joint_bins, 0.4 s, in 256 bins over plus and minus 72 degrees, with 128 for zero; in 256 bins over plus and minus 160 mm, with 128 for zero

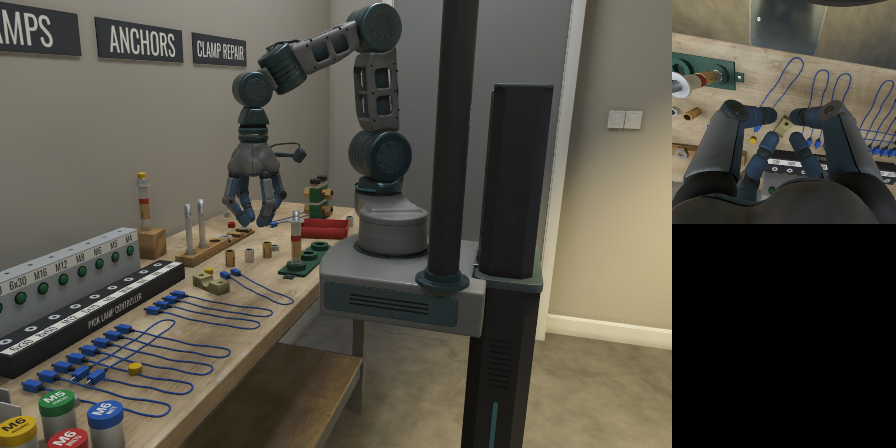R joints 66 -106 -2 125 0 57 -14, 348 31 174, 0 0 -100, 59 80 0, 31, tips 0 -26 157, 23 0 156, 0 24 156, -23 0 156. Torso joints 585. Base. Camera -146 1024 452, 29 -92 -26, -95 -31 1

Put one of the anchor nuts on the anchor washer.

106 129 147 115 129 123 140 56 128 128 128 128 128 128 128 128 128 128 128 128 128 128 128 128
